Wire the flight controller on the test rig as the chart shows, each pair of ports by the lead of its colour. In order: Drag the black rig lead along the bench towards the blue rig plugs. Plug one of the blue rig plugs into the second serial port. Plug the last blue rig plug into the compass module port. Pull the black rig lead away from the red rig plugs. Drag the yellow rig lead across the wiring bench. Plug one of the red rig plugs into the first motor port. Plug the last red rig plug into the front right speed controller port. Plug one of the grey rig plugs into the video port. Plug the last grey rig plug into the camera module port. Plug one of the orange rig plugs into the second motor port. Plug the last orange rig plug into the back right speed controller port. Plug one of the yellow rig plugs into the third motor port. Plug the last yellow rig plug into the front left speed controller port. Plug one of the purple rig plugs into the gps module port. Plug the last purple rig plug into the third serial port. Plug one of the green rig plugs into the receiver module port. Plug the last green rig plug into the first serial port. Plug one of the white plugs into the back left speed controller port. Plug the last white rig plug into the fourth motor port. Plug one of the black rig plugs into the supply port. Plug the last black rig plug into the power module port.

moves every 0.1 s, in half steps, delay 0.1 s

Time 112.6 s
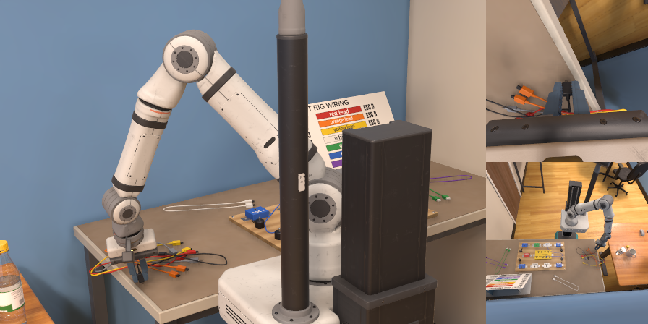C517 R432684614510594533403516483014e471547588

R483500491503498472500
R485500493498498498500
R489498494494498527500
R491498494491498545500
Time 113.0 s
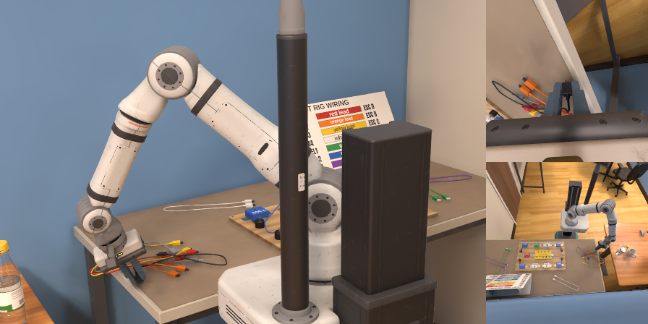C517 R431684614529589536408536484014e464553587

R491498494491498545500
R490500496491498545500
R490500496491498541500
R487500494494498513500
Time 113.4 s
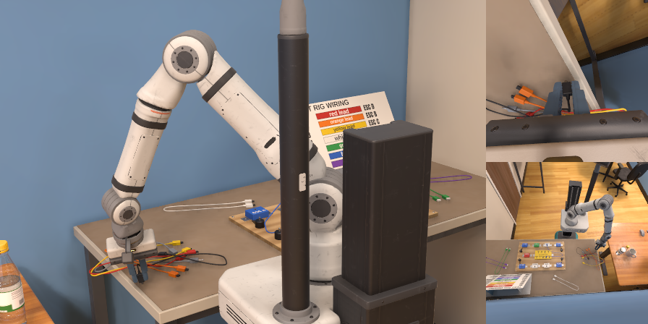C517 R432684614503595533402508483014e473545588

R483502493501498484500
R481502493503498468500
R481502493505498466500
R481502493503500466500
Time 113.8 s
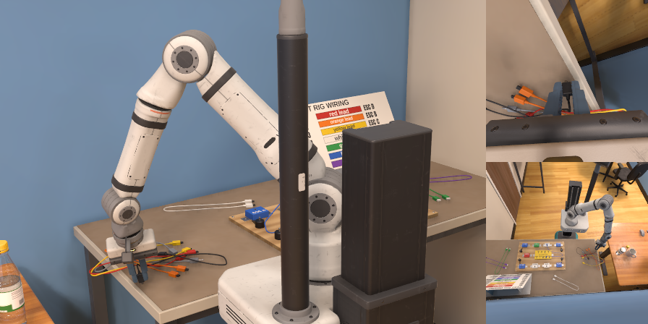C517 R432684614510594533403516483014e471547588

R481502493504500472500
R485500493498498500500
R489498494494498527500
R490498496491498545500
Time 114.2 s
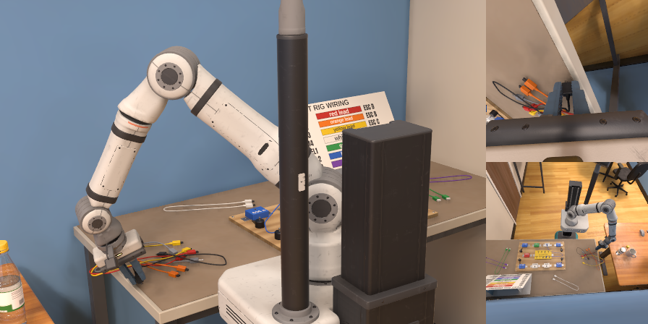C517 R431684614529589536408536484014e464553586

R490500496491498545500
R490500496491496545500
R490500496491496541500
R487502496496498513500
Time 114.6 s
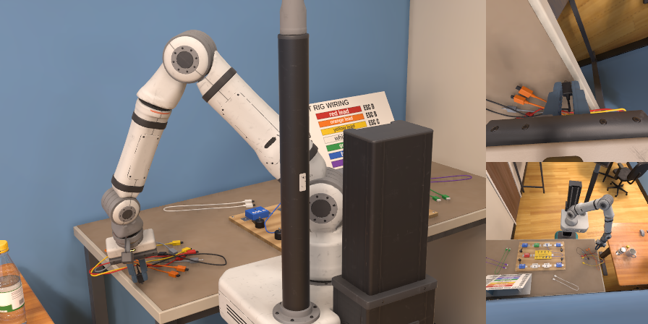C517 R432684614502595532402508483014e473545588

R485500495501500484500
R481502493503500468500
R481502493505500466500
R481502493505498466500
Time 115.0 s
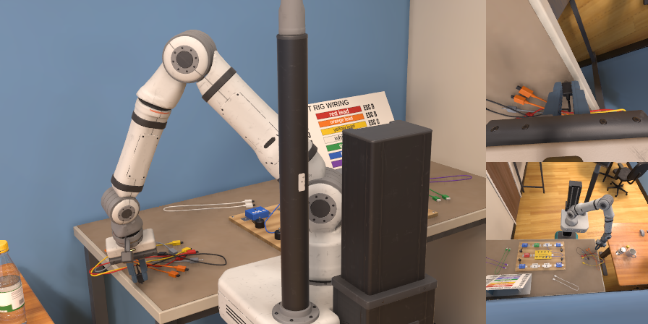C517 R432684614510594533403516483014e471547588

R481502493504498472500
R485500493498498500500
R489500494493498529500
R490500496491498545500
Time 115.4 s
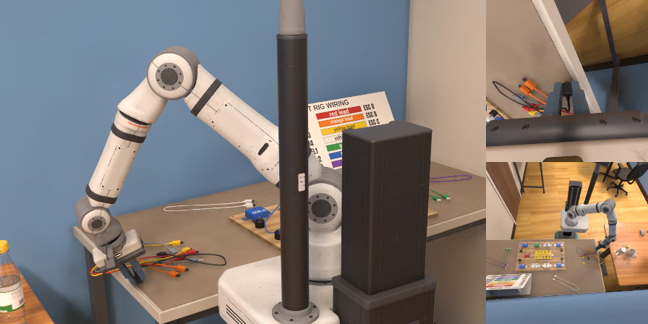C517 R431684614529589536408536484014e464553586

R490500496491498545500
R490500496491498545500
R490500496491498541500
R488500496496498513500
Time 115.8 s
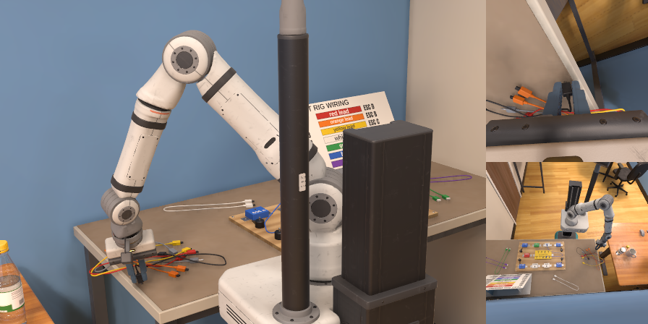C517 R432684614502595532402508483015e473545588

R483502495501498484500
R479504494503498468500
R479502494505498466500
R481502495505498468500
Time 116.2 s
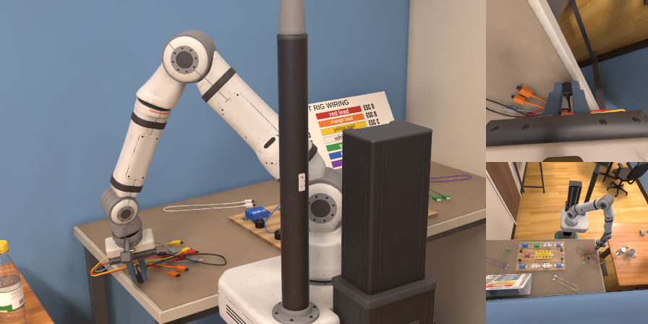C517 R432684614510594533403517483014e471547587

R481502495504500474500
R485502495500498500500
R488500496496498528500
R490500496491496543500
